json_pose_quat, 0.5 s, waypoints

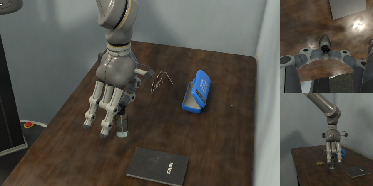R 592 297 830, 1 0 -100, 44 -90 1, 12, tips 0 -20 157, 30 109 170, 0 15 160, -30 104 173. Camera 1334 -64 1444, -72 41 -56, 49 87 1
{"arm": {"position": [0.592, 0.297, 0.830], "rotation": [0.003, 0.974, 0.228, 0.003], "gripper": 0.012, "thumb": [0.000, -0.020, 0.157], "index": [0.030, 0.109, 0.170], "middle": [0.000, 0.015, 0.160], "ring": [-0.030, 0.104, 0.173]}}

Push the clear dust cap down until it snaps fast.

{"arm": {"position": [0.592, 0.297, 0.822], "rotation": [0.024, 0.973, 0.228, 0.006], "gripper": 0.000, "thumb": [0.000, -0.006, 0.149], "index": [0.030, 0.100, 0.175], "middle": [0.000, -0.010, 0.144], "ring": [-0.030, 0.108, 0.170]}}
